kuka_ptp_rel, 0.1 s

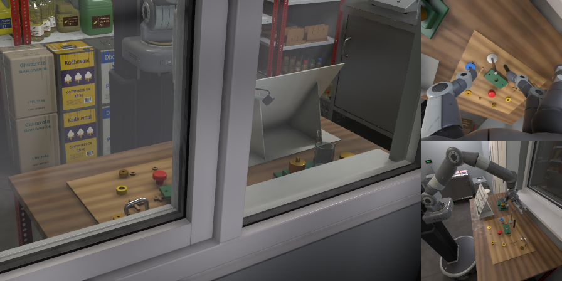R joints 7 44 -7 77 -15 67 28, 711 -148 1000, 4 -5 -100, 50 -86 7, 64, tips 0 -45 176, 30 124 157, 0 43 178, -30 124 157. Torso joints 802. Base. Camera 1800 -945 1641, -75 51 -43, 54 84 6

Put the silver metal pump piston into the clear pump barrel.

PTP_REL {A1 0.44, A2 0.31, A3 -0.02, A4 -0.29, A5 0.10, A6 -0.04, A7 -0.46}
GRIP(64.6)
